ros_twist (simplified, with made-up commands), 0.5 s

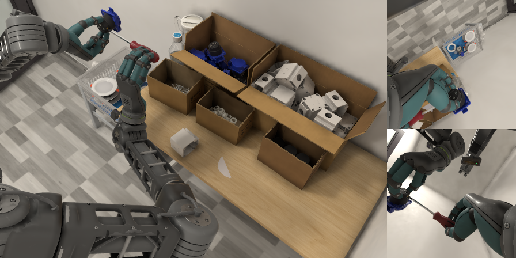R 510 -64 1014, 89 12 44, -45 4 89, 18, tips 15 31 123, 21 64 125, 4 64 124, -12 62 121. L 504 90 1023, 100 7 0, 0 0 100, 27, tips 17 -25 124, 24 -68 125, 6 -67 125, -11 -44 56. Base. Camera 91 -573 1579, 46 39 -80, 65 -76 0

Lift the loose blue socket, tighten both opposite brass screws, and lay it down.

right_twist: {linear: {x: -0.004, y: 0.000, z: 0.002}, angular: {x: 0.00, y: 0.49, z: 0.01}}
right_gripper: {position: 0.003}
right_thumb: {thumb_x: 0.000, thumb_y: 0.000, thumb_z: 0.000}
right_index: {index_x: 0.000, index_y: 0.000, index_z: 0.000}
right_middle: {middle_x: 0.000, middle_y: 0.000, middle_z: 0.000}
right_ring: {ring_x: 0.000, ring_y: 0.000, ring_z: 0.000}
left_twist: {linear: {x: 0.002, y: 0.000, z: -0.003}, angular: {x: 0.00, y: -0.42, z: 0.01}}
left_gripper: {position: 0.012}
left_thumb: {thumb_x: -0.002, thumb_y: 0.000, thumb_z: -0.002}
left_index: {index_x: 0.000, index_y: 0.000, index_z: 0.000}
left_middle: {middle_x: 0.000, middle_y: -0.003, middle_z: 0.000}
left_ring: {ring_x: 0.000, ring_y: 0.000, ring_z: 0.000}
cmd_vel: {linear: {x: 0.000, y: 0.000}, angular: {z: 0.000}}
